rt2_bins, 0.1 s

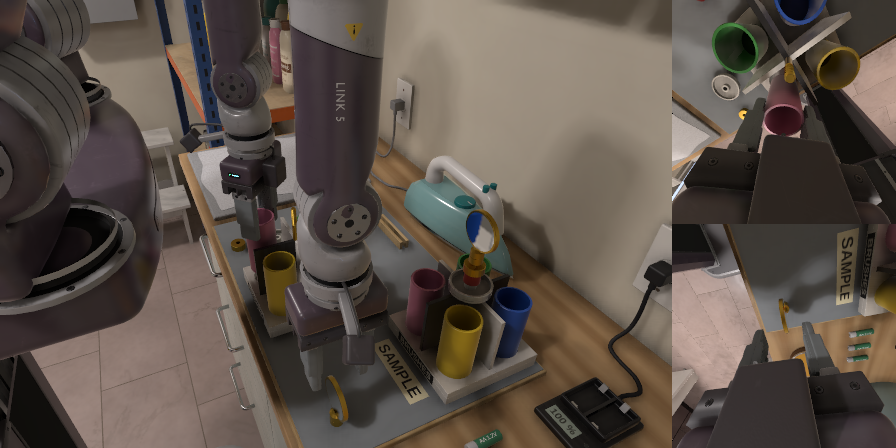R 288 -238 1004, -1 0 -100, 100 -3 -1, 46. L 285 41 1031, -1 0 -100, -72 -70 0, 47. Base. Camera 152 -543 1439, 34 74 -58, 91 -42 -1

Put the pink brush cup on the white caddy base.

0 128 128 128 128 128 128 130 129 129 121 128 128 128 155 128 128 128
